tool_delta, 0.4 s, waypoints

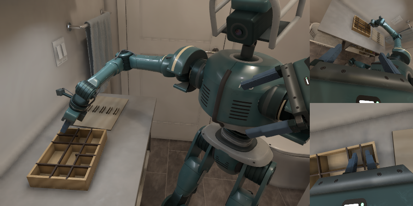R -355 553 743, -52 85 3, 5 0 100, 24. L 201 225 386, -72 59 37, 14 -41 90, 110. Base. Camera 1502, 1 50 87, 100 -3 0

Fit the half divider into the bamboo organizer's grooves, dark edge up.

R496501420500500500500 L500500500 B500500500
